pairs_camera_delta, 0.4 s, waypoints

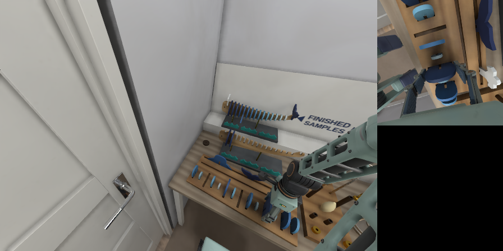R 342 359 570, 0 76 65, 52 -55 65, 82. Base. Camera 699, 0 -76 -64

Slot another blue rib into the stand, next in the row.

position x=-1 y=-26 z=-15 rotation rx=-0.2 ry=-0.3 rz=-0.2 grip=-8 | base forward=+0 left=+0 turn_left=+0.0
